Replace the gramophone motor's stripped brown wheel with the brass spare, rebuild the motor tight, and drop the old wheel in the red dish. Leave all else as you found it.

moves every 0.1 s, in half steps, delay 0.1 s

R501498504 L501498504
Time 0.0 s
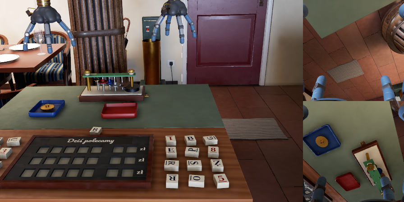C522 R380578631500600500596500528195t500390679i609500679m500609679r391500679e294468676 L529578664500600500404500472195t500610679i610500679m500390679r390500679e442516721

B502502499
B507506495
B515512490
B522518485
B529523481
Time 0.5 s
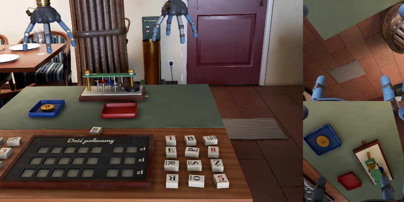C522 R380578629500600500597500526195t500390679i609500679m500609679r391500679e296468675 L530578659501600500403501474195t500610679i610500679m500390679r390500679e444516718

L506504498 B534527478
R503498501 B538531475
B541533473
B544535471
B545535471
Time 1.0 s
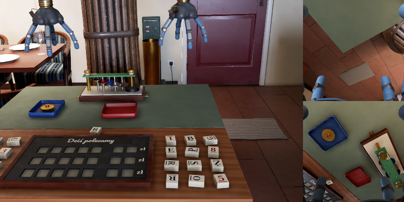C522 R387578617500600500599500517195t500390679i609500679m500609679r391500679e306468671 L539578633500600500401500483195t500610679i610500679m500390679r390500679e457516701

B544534471
B541533473
B538531475
B534527477
B529523480
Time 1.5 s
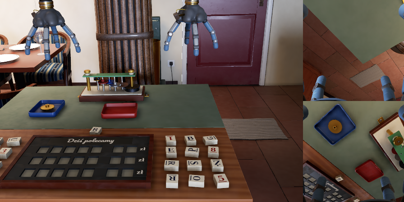C522 R391578603500600500600500506195t500390679i609500679m500609679r391500679e316468666 L544579603500600500400500494195t500610679i610500679m500390679r390500679e470516680

B522518485
B515513490
B508507495
hold
hold
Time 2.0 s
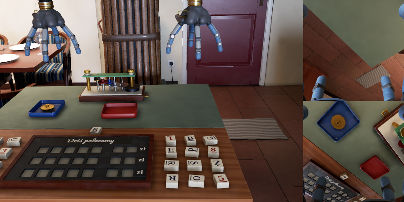C522 R393578597500600500600500502195t500390679i609500679m500609679r391500679e321468663 L546578591500600500400500498195t500610679i610500679m500390679r390500679e475516669

hold
hold
hold
hold
hold
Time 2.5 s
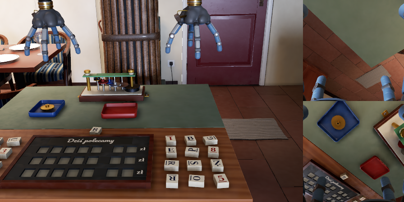C522 R392578598500600500600500502195t500390679i609500679m500609679r391500679e321468663 L545578592500600500400500498195t500610679i610500679m500390679r390500679e475516669

hold
hold
hold
Le511510503
Le530530514
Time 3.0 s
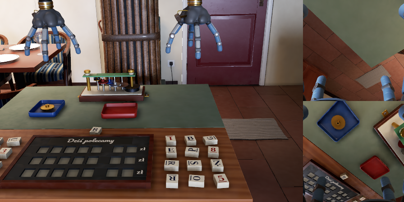C522 R392578598500600500600500502195t500390679i609500679m500609679r391500679e321468663 L545578592500600500400500498195t500610679i610500679m500390679r390500679e475516669

L504500501e543542522
Le547544523
Le547540523
Le547536521
Le548532518
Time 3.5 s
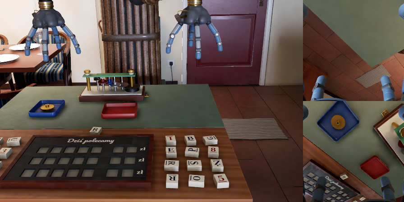C522 R393578598500600500600500502195t500390679i609500679m500609679r391500679e321468663 L545578592501600500400501498195t500610679i610500679m500390679r390500679e485526675

Le547530516
Le547528514
Le547524514
Le546520513
Le544518511
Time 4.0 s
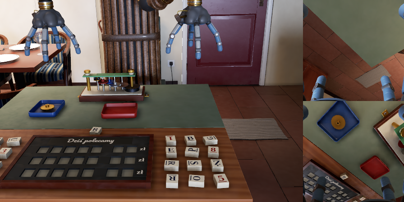C522 R392578598500600500600500502195t500390679i609500679m500609679r391500679e321468663 L545578592501600500400501498195t500610679i610500679m500390679r390500679e498535681

Le543516509
Le540514508
Le538510507
Le535510505
Le535508504
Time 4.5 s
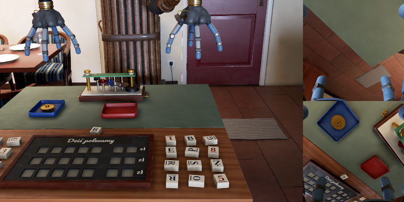C522 R392578598500600500600500502195t500390679i609500679m500609679r391500679e321468663 L545578592501600500400501498195t500610679i610500679m500390679r390500679e510539685

Le535506504
Le532504502
Le530504503
hold
hold
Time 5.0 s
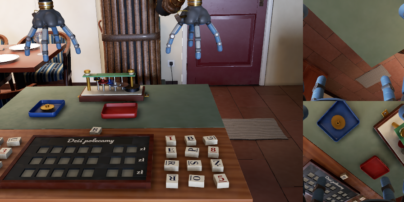C522 R392578598500600500600500502195t500390679i609500679m500609679r391500679e321468663 L545578592501600500400501498195t500610679i610500679m500390679r390500679e519542687

hold
Re506512498
Re504538513
Re504560526
Re508570531
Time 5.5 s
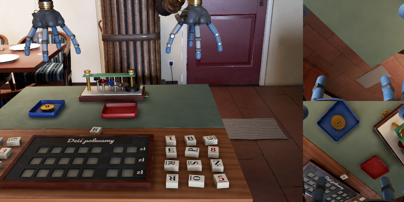C522 R393578598500600500600500502195t500390679i609500679m500609679r391500679e321471665 L545578592500600500400500498195t500610679i610500679m500390679r390500679e519542687

Re512570530
Re516570529
Re520570529
Re526570527
Re529568526
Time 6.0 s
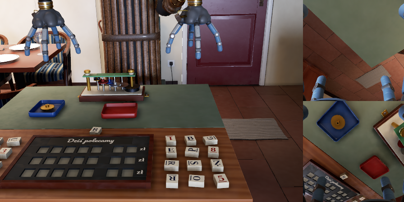C522 R392578598501600500600499502195t500390679i609500679m500609679r391500679e324490674 L545578592500600500400500498195t500610679i610500679m500390679r390500679e519542687

Re531566526 L501500504
Re535562523
Re538560521
Re542558520
Re544556519
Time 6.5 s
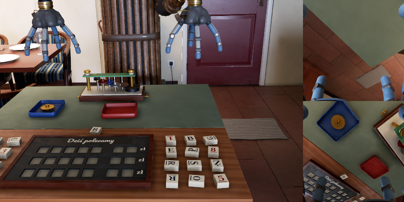C522 R393578598501600500600499502195t500390679i609500679m500609679r391500679e332507683 L545578592500600500400500498195t500610679i610500679m500390679r390500679e519542687

Re545554517
Re547550514
Re549548514
Re552544513
Re552542511
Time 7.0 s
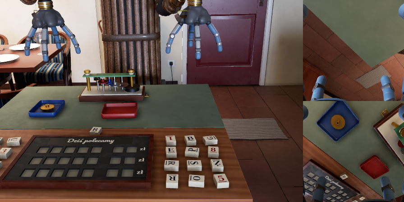C522 R393578598501600500600499502195t500390679i609500679m500609679r391500679e344522689 L545578592500600500400500498195t500610679i610500679m500390679r390500679e519542687

Re553538508
R503498501e552536506
Re552532506
Re552530504
Re552526504
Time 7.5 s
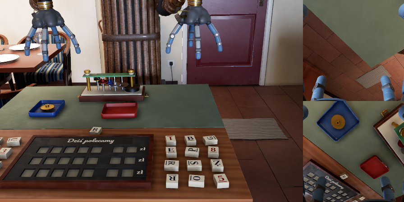C522 R393578597501600500600499502195t500390679i609500679m500609679r391500679e358533693 L545578592500600500400500498195t500610679i610500679m500390679r390500679e519542687

Re549524503
Re547520502
Re546518500
Re544516499
Re542514499
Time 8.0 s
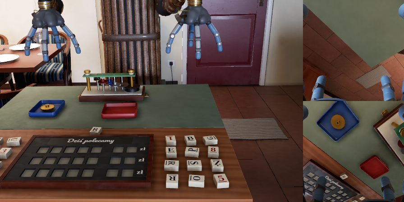C522 R393578598501600500600499502195t500390679i609500679m500609679r391500679e372540695 L545578592500600500400500498195t500610679i610500679m500390679r390500679e519542687

Re539512498
R501500504
hold
hold
R511504513500536500500t500502500i499500500m500499500r501500500 L479504513500538500500t500498500i498500500m500502500r502500500
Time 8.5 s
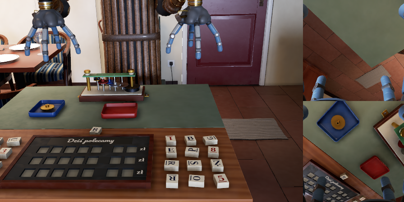C522 R393578598500600500600500502195t500390679i609500679m500609679r391500679e380542695 L545578592500600500400500498195t500610679i610500679m500390679r390500679e519542687

R520510523500574500500t500507500i493500500m500493500r507500500e524510517 L457510522500578500500t500493500i493500500m500507500r507500500
R526514529501588502500t500512500i488500500m500488500r512500500e524512522 L447514530500596500500t500488500i488500500m500512500r512500500
R526514529501590502500t500511500i489500500m500489500r511500500e524512522 L445512530501600502500t500489500i489500500m500512500r512500500
R528516529500592500500t500508500i489500500m500489500r511500500e530512522 L443514531501604502500t500492500i489500500m500511500r511500500
R528516527500592500500t500505500i489500500m500489500r511500500e535512523 L442516529501604502500t500495500i489500500m500511500r511500500
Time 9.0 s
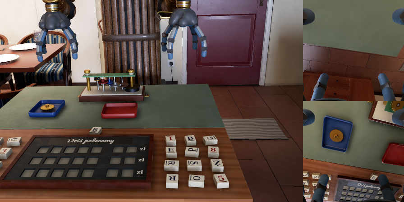C522 R398582604500600500577500437175t500403679i597500679m500597679r403500679e386546701 L533581598500600500427500568174t500597679i597500679m500403679r403500679e521545695

R528516529500590500500t500505500i489500500m500489500r511500500e539512523 L442514529503604501500t500495500i489500500m500511500r511500500
R526516529500590500500t500506500i489500500m500489500r511500500 L442514529503604501500t500494500i489500500m500511500r511500500
R526514529501590502500t500507500i489500500m500489500r511500500 L442514529501604502500t500493500i489500500m500511500r511500500
R526514529501590502500t500508500i489500500m500489500r511500500 L440514530501604502500t500492500i489500500m500511500r511500500
R526514529500590500500t500508500i489500500m500489500r511500500 L440514530501604502500t500492500i488500500m500512500r512500500
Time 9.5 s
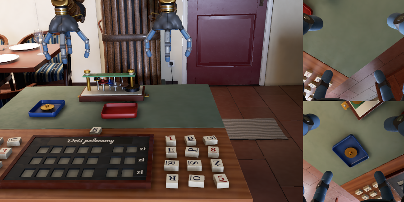C522 R406586611500600500502500400149t500412679i581500679m500581679r419500679e398549709 L517586605500600500518500598149t500588679i581500679m500419679r419500679e522548704

R526516529500590500500t500509500i489500500m500489500r511500500 L442514529501604502500t500491500i488500500m500512500r512500500
R526516529500592500500t500509500i489500500m500489500r511500500 L442514529501604502500t500491500i488500500m500512500r512500500
R526516529500592500500t500509500i488500500m500488500r512500500 L441514532500604500500t500491500i488500500m500512500r512500500
R526514527500590500500t500509500i488500500m500488500r512500500 L440512530500604500500t500491500i488500500m500512500r512500500
R526514527500590500500t500509500i488500500m500488500r512500500 L442512529501604502500t500490500i488500500m500512500r512500500
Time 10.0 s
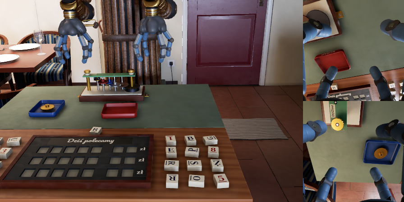C522 R412591618500600500424500435120t500426679i565500679m500565679r435500679e408551717 L500590613501600500592499538118t500574679i564500679m500436679r436500679e523549710

R526518529500592500500t500511500i487500500m500487500r513500500 L442514529501604502500t500489500i488500500m500512500r512500500
R524520528500592500500t500512500i487500500m500487500r513500500 L441514532500604500500t500488500i487500500m500513500r512500500
R523522524500590500500t500512500i487500500m500487500r513500500e536498526 L440514530500606500500t500488500i487500500m500513500r513500500
R519528521500590500500t500513500i487500500m500487500r513500500 L442516529501606502500t500487500i487500500m500513500r513500500
R516532518500592500500t500513500i487500500m500487500r513500500 L448526527501604502500t500487500i487500500m500513500r513500500
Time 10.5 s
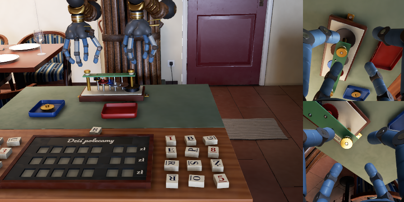C522 R419597625501600501401501515084t500443679i546500679m500546679r454500679e417551725 L484594621501600500582499442083t500557679i546500679m500454679r454500679e522550714

R513534515500590500500t500513499i494500499m500494499r506500499 L454536525500604500500t500487500i494500500m500506500r506500500
R507536508499588503500t500513499i494500499m500494499r506500499 L466546519498602501500t500487500i494500500m500505500r506500500
R504536507498584501500t500512500e533496510 L481552512499594503500i498500499m500502499r502500499
R502530506498556501500t500506497i486500495m500486495r514500495e527496506 L492546507501566502500t500492496i485500494m500515494r515500494
R503522503500524500500t500500501i499500500m500499500r501500500e513498502 L499532503501532502500t500498500i499500500m500501500r501500500
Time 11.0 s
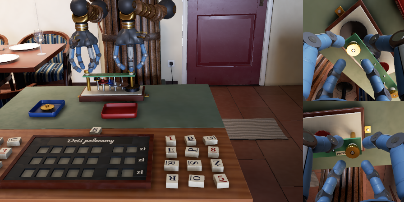C522 R421607627501600500443500582054t500462679i535500678m500535678r465500678e426550730 L474606625501600500503500400054t500539679i535500679m500464679r465500679e522550717

R501512502t500501500i500500501m500500501r500500501 L501514502498510501500t500496499i495500499m500504499r504500499
Rt500514495i486500493m500486493r514500493 L501504502498502501500t500487495i486500493m500514493r514500493
Rt500501500i503500501m500503501r497500501 Lt500500501i504500501m500496501r496500501
R501498502t500502499i498500499m500498499r502500499 Lt500502502
Rt500494504i511500505m500511505r489500505 Li512500505m500488505r487500506
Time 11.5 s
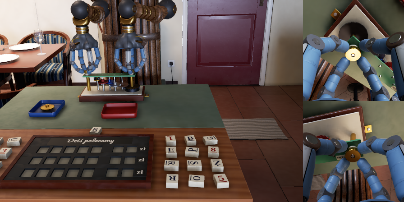C522 R421609628500600500448500585038t500469676i526500675m500526675r473500675e428549731 L474609625500600500494500400037t500531677i527500676m500474675r474500675e522550718

Rr494500503 Li506500502m500494502r494500502
R501498502i505500502m500505502r495500502 Li502500501m500498501
L501498502
Li499500500
R501498504 L501498504m500501500
hold
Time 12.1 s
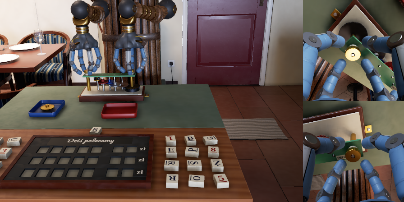C522 R421609627500600500448500585050t500465679i535500679m500535679r465500679e428549731 L474609625500600500495500400051t500535679i535500679m500465679r465500679e522550718

R501498502 Lr501500500
R501498502t500506500i495500500m500495500r505500500 Lt500494500i495500500m500505500r505500500
R501500504 L501500504500498500500m500505500
R504502505t500506500i495500500m500495500r505500500 L502500506t500494500i494500500m500505500r505500500
Rt500506500i495500500m500495500r506500500 L501500504500500500500t500494500i494500500m500506500r505500500
Rt500506500i495500500m500495500r506500500 Lt500495500i494500500m500506500r505500500
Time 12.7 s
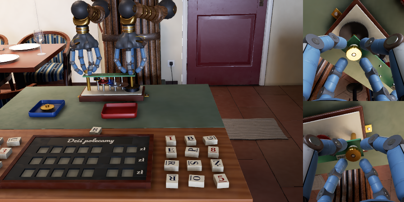C522 R422609628500600500448500585040t500471679i530500679m500530679r469500679e429549731 L475609626500600500496500400040t500529679i530500679m500470679r469500679e522550718

Rt500506500i495500500m500495500r506500500 Lt500494500i494500500m500506500r505500500
Rt500506500i494500500m500494500r506500500 Lt500499500i494500500m500506500r505500500
R499498503500502500500t500501500i494500500m500494500r506500500 L501500504500502500500i494500499m500506499r505500500
Rt500500499i494500500m500494500r506500500 L501500504i499500499m500506499r505500500
Ri500500499m500494499r506500499 Lt500500499m500503500r502500500
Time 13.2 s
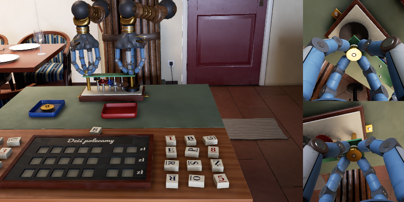C522 R422609628500600500448500585027t500477680i524500680m500523679r477500679e429549731 L475609626500600500495500400028t500525680i523500680m500477679r476500679e522550718

R501498502500482500500t500508497i492500496m500494497r507500496 L501498502500482500500t500489495i486500493m500512494r512500493
R501500502500444500500t500517492i479500488m500482489r519501488 L501498502500444500500t500481490i475500486m500522486r522500486
R501500502500416500500t500522488i470500482m500474483r527501482 L500498500500416500500t500480489i473500485m500524484r525501484
R501498502500406500500t500523487i468500480m500471481r529500481 L501498502500406500500t500479488i473500484m500526483r527502483
R501496502500406500500t500524486i465500477m500467478r532499478 L501496502500404500500t500477487i470500481m499530480r530504480
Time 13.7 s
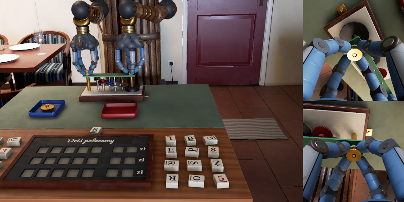C522 R422609628500600500421500562022t500479679i522500679m500521679r480500678e426550732 L475609626500600500530500405023t500524679i520500678m501480678r478498678e522550718

R501496502500406500500t500525485i464499476m500466476r534499477 L501496502500404500500t500475486i467500479m499532478r533505478
R501496502500406500500 L503496501500406500500
R501496502500406500500 L503496501500406500500i468500479
R501496502500408500500 L503496501500406500500t500476485m499533477r534507477
R501496502500408500500 L503496501500406500500
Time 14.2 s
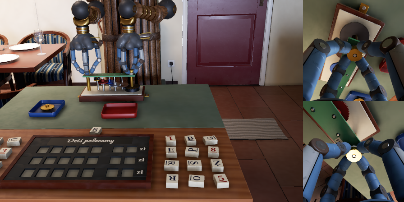C522 R421609628500600500403500477021t500479679i522500679m501520678r481501678e421550732 L474609626500600500593500464022t500523679i519500678m500481678r478497678e522550718

R503496501500406500500 L503496503500404500500
R503496503500406500500 L505496503500404500500
R503496503500406500500 L505496503500406500500
R503496503500406500500 L506496504500406500500i469500479r534509477
R503496503500406500500 L506496504500404500500
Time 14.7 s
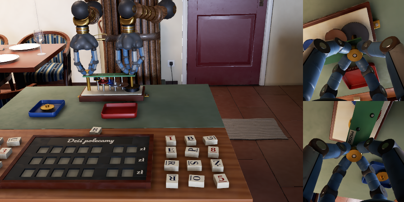C522 R421609628500600500456500410021t500479679i522500679m500520678r481501678e418551732 L474609626500600500586500551022t500522678i519500678m500480678r478497678e522550718

R503496503500406500500e498500494 L506496506500404500500
R504496505500406500500 L504496507500406500500
R504496505501408502500 L504496507502406499500
R504496505501408502500 L504496507502406499500
R504496505500406500500 L505496509500406500500i469499479r534510476
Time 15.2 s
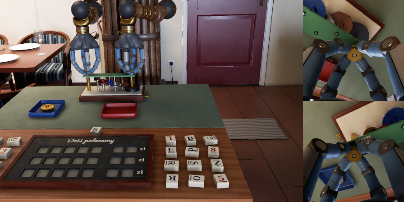C522 R421609628500600500542500409021t500479679i522500679m500521679r481501678e417551732 L474609625500600500514500599022t500522678i519500678m500480678r478497678e522550718

R504496505500406500500 L503496510500406500500
R504496505500406500500 L503496510500406500500
R504496505500406500500 L503496510500406500500
R502496506500406500500 L501496510500406500500t500476485m498532478r534510476
R502496506500406500500 L501496510502406499500
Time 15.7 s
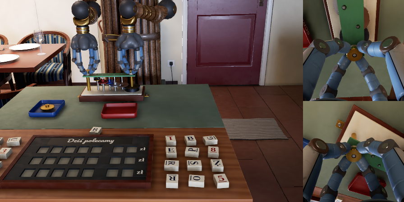C522 R422609627500600500597500475021t500479679i522500679m500520678r480500678e415551732 L475609625500600499431500573022t500523678i519499678m500480678r478498678e522550718

R502496506500406500500 L501496508503406501500
R502496506500406500500 L499496509500404500500
R502496506500408500500 L499496509500404500500
R500496506500408500500 L499496509500406500500
R500496506500406500500 L498496507500408500500
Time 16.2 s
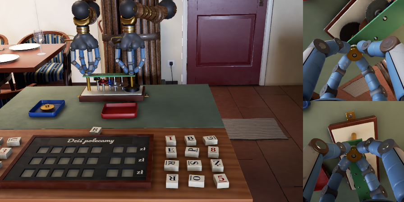C522 R422609627500600500580500559021t500479679i522500679m500520678r481500678e414551731 L475609625500600499400500491022t500523678i519499678m500481678r478498678e523550718

R500496506500406500500 L498496507500408500500i470500480r535511475
R500496506500432500500i464500476m500466476r534498477 L498496507500430500500r534511476
R499496504500470500500 L497496505500468500500
hold
hold
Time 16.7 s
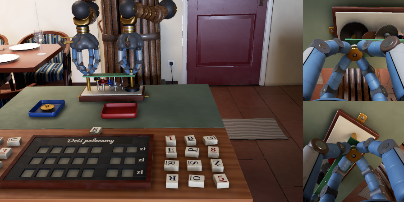C522 R422609628500600500526500597021t500479679i522500679m500520678r481500678e413551732 L475609626500600499428500431022t500523679i519499678m500481678r478499678e523550719

R499496504500500500500t500517490i474500484m500475484r525499485 Lt500482490i478500487m499522486r526506484
Rt500505497i492500496m500492496r508500496 L495496504501500502500t500495498i493500497m500507497r508502497
Rt500499500i501500500m500501500r499500500 Lt500501500i501500500m500499500r499500500
R499496504500508500500t500499500i501500500r499500500 L497496503500510500500t500501500i501500500m500499500
R499498504500542500500t500499500i501500500m500502500r499500500 L497498503500544500500t500502499i501500499m499499499r498501499
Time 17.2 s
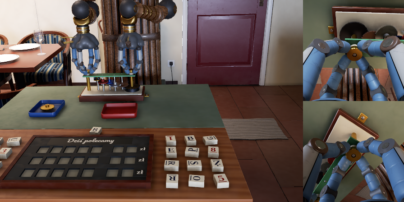C522 R422609628500600499525500597024t500477679i523500679m500521679r479500679e413551732 L475609626500600499429499430025t500524679i521499679m500479679r477498679e523550719

R499498503500578500500t500499499i502500499m500502499r499500499e509500495 L497498503500580500500t500502499i501500499m499499499r498501499
R501498502500594500500t500495499i506500500m500506500r494500499 L499498503500596500500t500505499i506502499m500494499r495501500
R499498503500598500500t500495499m500506500r493500499 L499498503500598500500t500504500i506503499m500492500
R501500502500598500500t500495499i504500500r493499499 L501498502500596500500t500502501i507503500r496501501
R501500502500596500500t500499500r497500500 L501500502500596500500i503501501m500496501
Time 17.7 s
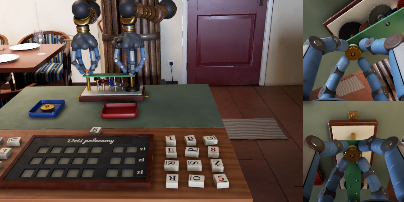C522 R422609628500600499580500560034t500472679i528500679m500526678r474500678e415551732 L475609626500600499400500491036t500530678i527499678m500474678r473499678e522550718

R500498500502596499500 L501500502500596500500i501500501
R501498502502596499500r501500501 L501498502500596500500
R501498502500596500500 L501498502500596500500
R501498502500596500500 L501498502500596500500
R501498502500596500500 L501498502500596500500
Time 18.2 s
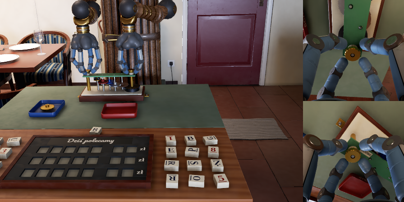C522 R422609628500600500596500473038t500471679i529500679m500528678r471500679e415551731 L475609626499600500432500573040t500530679i530500679m500470679r471500679e522550718

R501498502500596500500e510498497 L501498502500596500500
R501500502500596500500 L501500502500596500500
R500498500500596500500 L501500502500596500500
R501498502500596500500 L501498502500596500500
R501498502500596500500 L501498502500598500500
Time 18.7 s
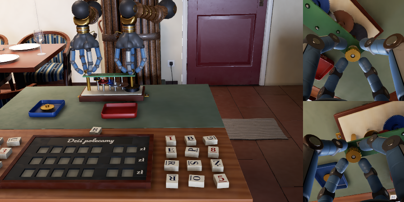C522 R422609628500600501537501407038t500471679i529500679m500528678r471500679e417551731 L475609626499600500516500599040t500530679i530500679m500470679r471500679e522550718

R501500502500596500500 L501498502500598500500
R501498502500596500500 L501498502500596500500
R501498502500596500500 L501498502500596500500
R501498502498596501500e512500498 L501500502500596500500
R501500502498596501500 L501500502500596500500
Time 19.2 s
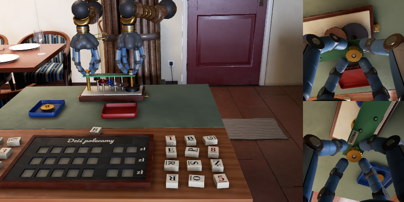C522 R422609628500600501449501414038t500471679i529500679m500528678r471500679e418551731 L475609626500600501588500547040t500530679i530500679m500470679r471500679e522550718

R501498502500596500500 L501498502498596501500
R501498502500596500500 L501498502498596501500
R501498502500596500500 L501500502500596500500
R501500504500596500500 L501498502499596498500
R501500502498596501500e519498500 L501498502500596500500
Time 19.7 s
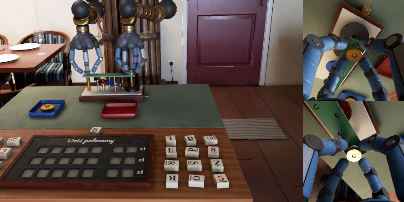C522 R422609628500600501401500488038t500471679i529500679m500528679r471500679e421550731 L475609626500600501591500459040t500530679i530500679m500470679r471500679e522550718

R501498502498596501500 L501498502500596500500
R501498502500596500500 L501498502498596501500
R501498504500596500500 L501498502498596501500
R499498503500596500500e525494500 L501500502500596500500
R501498502498584501500 L501500502500584500500
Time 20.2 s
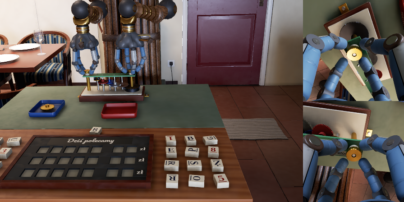C522 R422609628500600500430500571038t500471679i529500679m500528679r471500679e426550731 L475609626500600500523500403040t500530679i530500679m500470679r471500679e523550718

R501500502498548501500 L501498502500548500500
R503500503500514500500
hold
R498498501
Rt500504500i496500500m500497500r504500500 L501500502t500495500i496500500m500504500r503500500
